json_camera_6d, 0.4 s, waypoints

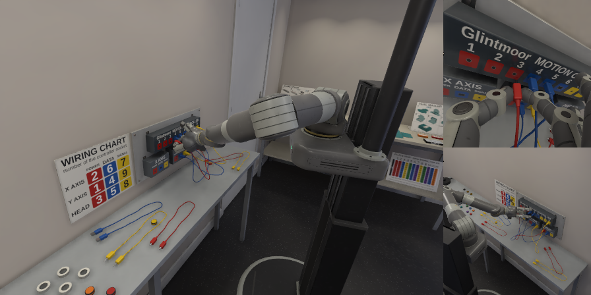R -208 -26 1141, -67 7 74, 52 -67 53, 6, tips 0 -16 175, 30 95 176, 0 13 178, -30 95 176. Base. Camera 1523, 6 -91 -41
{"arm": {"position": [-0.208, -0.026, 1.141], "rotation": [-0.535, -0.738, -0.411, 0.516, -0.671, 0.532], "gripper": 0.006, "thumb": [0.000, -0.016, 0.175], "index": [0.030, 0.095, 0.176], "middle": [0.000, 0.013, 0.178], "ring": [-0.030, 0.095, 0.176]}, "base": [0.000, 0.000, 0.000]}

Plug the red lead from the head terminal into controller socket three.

{"arm": {"position": [-0.214, -0.023, 1.145], "rotation": [-0.536, -0.738, -0.411, 0.515, -0.671, 0.533], "gripper": 0.000, "thumb": [0.000, 0.014, 0.159], "index": [0.030, 0.095, 0.176], "middle": [0.000, -0.032, 0.148], "ring": [-0.030, 0.096, 0.176]}, "base": [0.000, 0.000, 0.000]}
